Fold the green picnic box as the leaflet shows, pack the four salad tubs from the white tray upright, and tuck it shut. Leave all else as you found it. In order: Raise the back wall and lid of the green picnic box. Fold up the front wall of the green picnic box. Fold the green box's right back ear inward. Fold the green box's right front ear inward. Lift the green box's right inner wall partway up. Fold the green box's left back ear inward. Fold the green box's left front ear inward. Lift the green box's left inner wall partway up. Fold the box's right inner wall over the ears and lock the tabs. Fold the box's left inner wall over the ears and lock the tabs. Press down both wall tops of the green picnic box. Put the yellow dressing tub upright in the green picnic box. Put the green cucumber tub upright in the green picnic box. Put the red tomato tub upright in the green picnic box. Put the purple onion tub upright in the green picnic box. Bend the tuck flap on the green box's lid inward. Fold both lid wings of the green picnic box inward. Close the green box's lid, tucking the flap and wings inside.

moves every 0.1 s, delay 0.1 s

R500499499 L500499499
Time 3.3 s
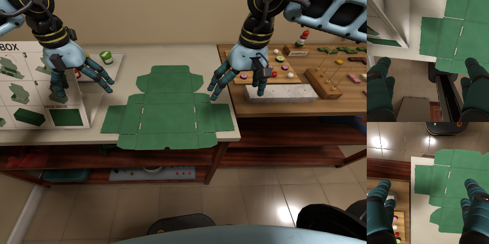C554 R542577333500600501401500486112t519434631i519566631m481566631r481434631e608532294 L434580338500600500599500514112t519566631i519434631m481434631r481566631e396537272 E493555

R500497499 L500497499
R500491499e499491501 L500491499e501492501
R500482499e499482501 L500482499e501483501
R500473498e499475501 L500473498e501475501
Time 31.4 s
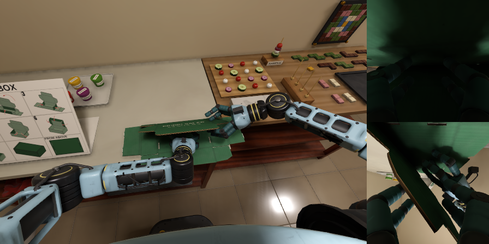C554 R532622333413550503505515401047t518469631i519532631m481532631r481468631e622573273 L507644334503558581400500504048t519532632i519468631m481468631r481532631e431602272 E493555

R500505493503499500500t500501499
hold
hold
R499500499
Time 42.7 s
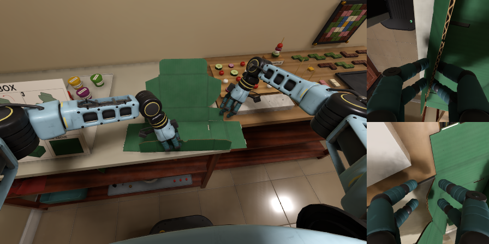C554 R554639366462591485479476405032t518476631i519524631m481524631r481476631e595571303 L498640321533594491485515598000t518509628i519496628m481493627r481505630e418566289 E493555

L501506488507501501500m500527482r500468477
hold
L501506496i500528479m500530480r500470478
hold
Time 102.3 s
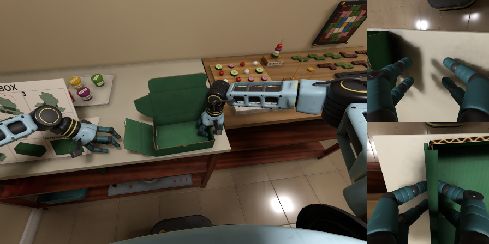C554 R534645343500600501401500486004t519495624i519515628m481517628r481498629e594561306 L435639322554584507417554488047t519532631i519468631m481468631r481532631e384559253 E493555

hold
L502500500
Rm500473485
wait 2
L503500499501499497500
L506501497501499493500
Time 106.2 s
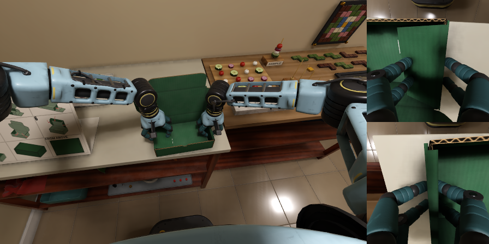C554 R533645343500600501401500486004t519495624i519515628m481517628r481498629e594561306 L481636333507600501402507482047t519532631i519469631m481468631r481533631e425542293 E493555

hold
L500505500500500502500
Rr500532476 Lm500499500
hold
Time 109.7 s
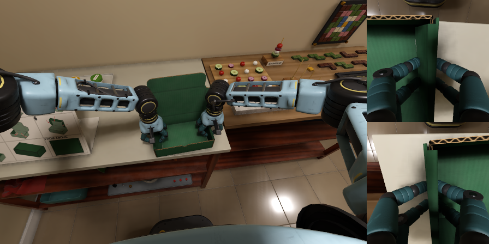C554 R533645343499600501401500486004t519495624i519515628m481517628r481498629e594561306 L477642332501600500402501482016t519514629i519482630m481483630r481515629e424547293 E493555

Lt500489495i500526487m500525488
Rm500473486 Lt500488495i500527487m500526488r500478489
Li500527486m500526487r500477488
L498500500500500501500t500488494r500476487
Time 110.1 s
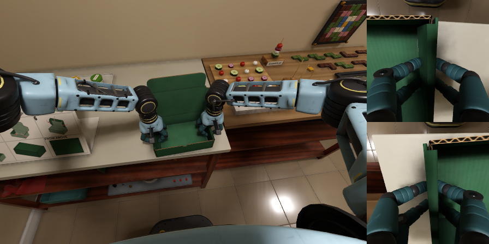C554 R533645343499600501401500486004t519495624i519515628m481517628r481499629e594561306 L477642332501600500402501482011t519513628i519485629m481486629r481513629e424547293 E493555

Lt500487494i500522488m500521489r500475486
Lt500486494i500523488m500522488r500474486
Lt500485494i500524487m500523487r500473485
Li500525486m500524486r500474485
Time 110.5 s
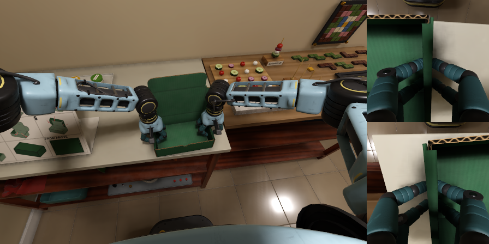C554 R533645343500600501401500486004t519495624i519515628m481517628r481498629e594561306 L477642332500600500402500481003t519510627i519490628m481491628r481510628e424547293 E493555

L500500500t500489495i500521489m500521489r500478488
Lt500492496i500517492m500516492r500483491
L500501500t500494497i500513494m500513494r500486493
L500502500t500496499i500511496m500510496r500488495
L500504500t500497499i500509497m500509497r500490496
L500506500i500508497m500507497r500491496
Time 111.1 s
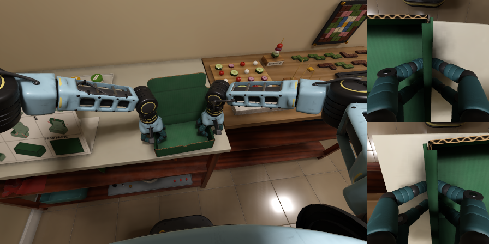C554 R533645343500600501401500486004t519495624i519515628m481517628r481498629e594561306 L476643332500600500402500482005t519510628i519489629m481490628r481510629e424547293 E493555

L500508500t500497499i500507497r500492496
L500510500t500498500m500506498r500492497
L500510500i500506498
Lm500505498r500493497
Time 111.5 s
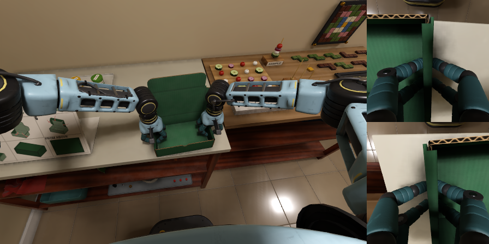C554 R533645343500600501401500486004t518495624i519515628m481517628r481498629e594561307 L476644333500600501402500481005t519511629i519489628m481490628r481511628e425547294 E493555

Lt500498499
Li500505499
Lm500505499r500493498
hold
L500505500t500494497i500511495m500510496r500488495
R502506499499500499500 L500505504499502500500t500487493i500523487m500522488r500477487
R502506501499502499500 L499504509499503500500t500483490i500529481m500528482r500471481
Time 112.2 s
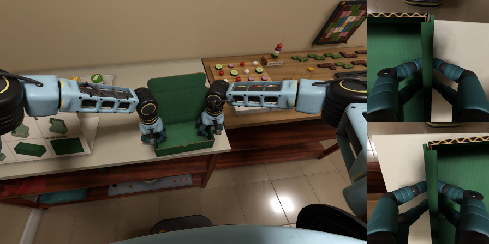C554 R533645343500600501401500486004t518495624i519515628m481517628r481498629e594561306 L476644332500600501402500482005t519510628i519489629m481489629r481510628e425548294 E493555

R501505504499504499500 L498503517500506500500i500529482
R499504507499506500500 L497502523500507500500
R498503509499508500500 L496501526500508500500
R497502510499509500500r500532475 L496500527500508500500
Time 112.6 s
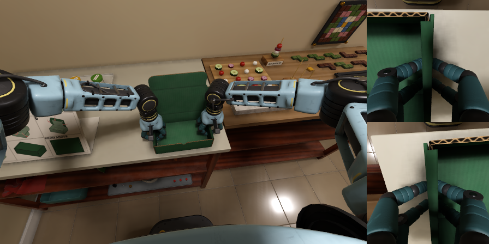C554 R533645344500600501400500491004t519495624i519515628m481517628r481498629e593561307 L476644337500600500401500487003t519509627i519490628m481490628r481510627e426550295 E493555

R497501509499508499500 L496499526500509500500
R497500508500507499500 L496498524500509500500e512508503
R498500506500506500500 L497498520500507500500e513505503
R498500504500504500500 L498498514500505500500
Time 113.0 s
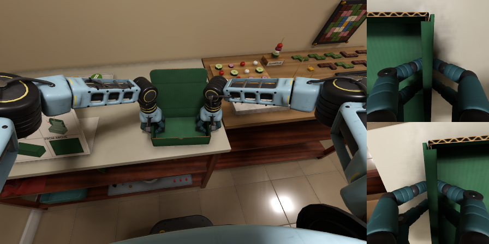C554 R532645347500600500400500501004t518495624i519515628m481517628r481498629e591562307 L474644345500600500400500497003t519509627i519490628m481490628r481510627e429553294 E493555

hold
hold
hold
hold
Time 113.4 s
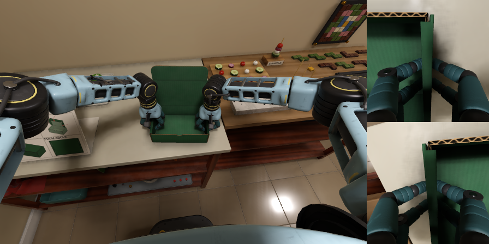C554 R532645348500600500400500506004t518495624i519515628m481517628r481498629e590562307 L474644349500600500400500501003t519509627i519490628m481490628r481510627e431554295 E493555

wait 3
L499500499
hold
hold
R500499499t500504498i500483492m500481492r500522486 L499498499t500489495i500519490m500519490r500481490
Rt500501500i500496499m500495499r500506498 Lt500497499i500505498m500505498r500495498
R500497499t500499500i500501500m500501500r500498500 L499496499t500502500i500499500m500499500r500502500
R500494499t500497500i500503500m500503500r500497500 L499494498t500503500i500497500m500497500r500503500
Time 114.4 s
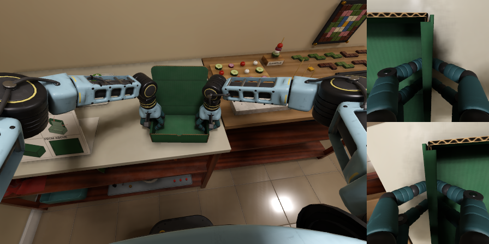C554 R532645348500600500400500506005t518495625i519516628m481518629r481498629e590562307 L474644349500600500400500501004t519510628i519489629m481490628r481510628e431554295 E493555

R499486499500499500500t500492501i500506500m500506500r500491500 L499485498t500507500i500492500m500493500r500507500
R498476499500498500500t500483504i500513501m500513501r500475500 L499476498t500515502i500485501m500485501r500515502
R497465499500497500500t500484505i500512502r500478501 L499465499t500513503i500485502m500486502r500513503
R497459499500496500500t500488504i500506502m500505502 L498460499i500491502
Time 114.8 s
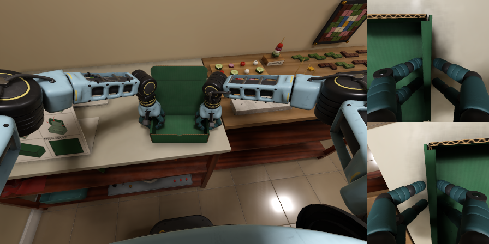C554 R532641348500600500400500504020t518486626i519522629m481524629r481488630e591560306 L473640348500600500400500501020t519518628i519482629m481482629r481517628e430551294 E493555

R502463500t500494502i500500501m500498501 L492465499t500504501i500496501r500505501
R509473500m500497501 L485476499
R515487499499499500500t500498500i500499500 L483491499e491492496
R516498499t500498500 L484502499e494499498
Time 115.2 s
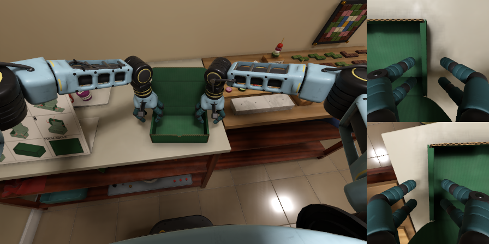C554 R532629348500600500400500501038t518474630i519528631m481529631r481473631e593555306 L471628349500600500400500501038t519527631i519473631m481473631r481527631e426545293 E493555

R512508499t500499501 L490510499
R507513499 L495514499
R502515499 L498513499
R500513499 L499511499
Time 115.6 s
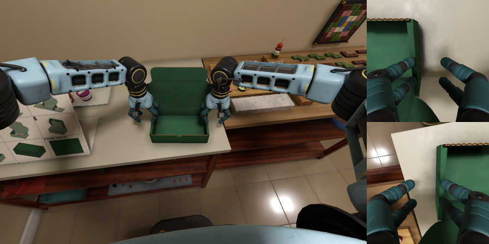C554 R536630348500600500400500500039t518472631i519528631m481528631r481473631e596555305 L467630349500600500400500501038t519527631i519473631m481473631r481527631e424545292 E493555

R500513499 L499512499m500499501
Ri500501501 Li500499501
hold
Ri500502502
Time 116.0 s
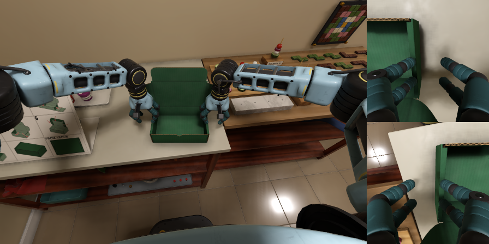C554 R536631350498600501400498500038t518473631i519527630m481527630r481473631e596557306 L468631350502600500400502501038t519527631i519473630m481473630r481527631e424547294 E493555

Rm500502502 Li500498502m500498502
hold
R501508500 L498507499
R501504500i500503503e496494502 L498503499e503496501
R501496500m500503503e496486502 L499495500i500498502m500497502e504488501
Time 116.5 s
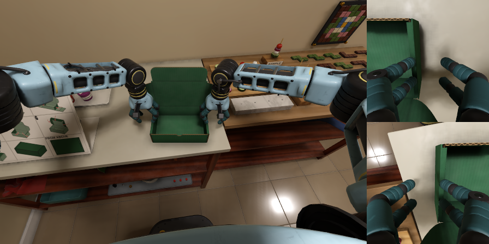C554 R536631350498600500400498500038t518473631i519526630m481527630r481473631e596557306 L467631350502600500400502501038t519527631i519473631m481473631r481527631e424547294 E493555

R501486499i500503502e496479502 L499485500e504480501
R500475499e498474501 L500474499i500499501e502474501
R500467497m500500499e499471501 L500467497i500500499m500501499e500470500
R500467496i500499499m500499499e498471501 L500467496i500501499e501472500
